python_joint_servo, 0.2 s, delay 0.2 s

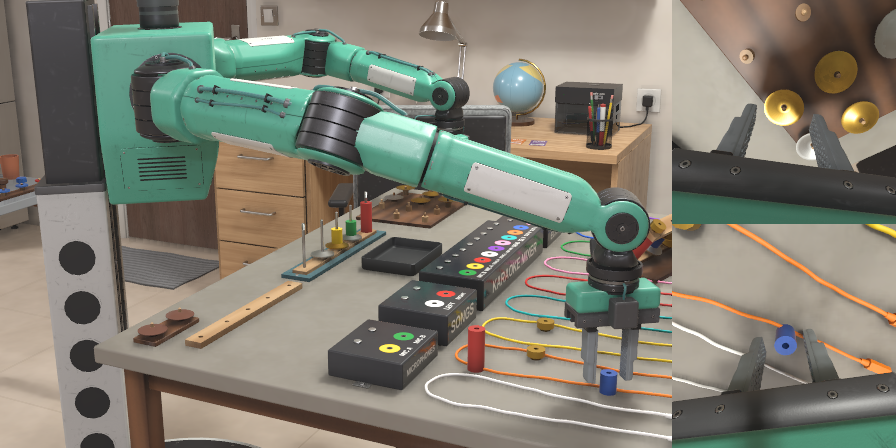R joints 91 56 -118 45 -69 72 -105, 639 -670 31, 0 0 -100, 100 1 0, 40. L joints 90 42 -103 86 91 -78 54, 647 281 59, 0 0 -100, -19 98 0, 56. Torso joints 584. Base. Camera 156 -1776 569, 11 96 -27, 99 -12 -2
right.servo_j([1.582, 0.974, -2.059, 0.781, -1.210, 1.254, -1.837])
right.gripper.move(0.040)
left.servo_j([1.576, 0.742, -1.792, 1.501, 1.590, -1.366, 0.943])
left.gripper.move(0.056)
torso.move(0.584)
base.move(0.000, 0.000, 0.000)

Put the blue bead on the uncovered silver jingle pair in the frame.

right.servo_j([1.570, 0.969, -2.056, 0.775, -1.208, 1.245, -1.839])
